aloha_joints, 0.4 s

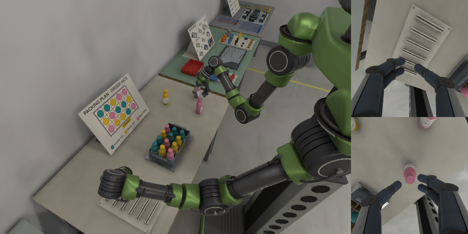R joints 49 6 114 42 -108 114, 395 -481 158, -1 -1 -100, -83 -56 1, 33, tips 0 -26 146, 12 25 147, -12 25 147. L joints 10 31 79 43 -109 98, 639 242 170, 0 0 -100, 6 -100 0, 19, tips 0 19 145, 12 -17 147, -12 -18 147. Torso joints 694. Base. Camera 411 588 1018, 9 -69 -71, -98 -17 4
[0.168, 0.539, 1.380, 0.747, -1.901, 1.717, 0.15, 0.000, 0.019, 0.145, 0.012, -0.017, 0.147, -0.012, -0.018, 0.147, 0.862, 0.104, 1.983, 0.729, -1.893, 1.996, 0.26, 0.000, -0.026, 0.146, 0.012, 0.025, 0.147, -0.012, 0.025, 0.147, 0.694, 0.000, 0.000, 0.000]

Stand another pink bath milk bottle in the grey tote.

[0.168, 0.539, 1.381, 0.747, -1.902, 1.717, 0.15, 0.000, 0.019, 0.145, 0.012, -0.017, 0.147, -0.012, -0.017, 0.147, 0.863, 0.079, 1.964, 0.726, -1.856, 1.965, 0.25, 0.000, -0.025, 0.146, 0.012, 0.024, 0.147, -0.012, 0.024, 0.147, 0.694, 0.000, 0.000, 0.000]
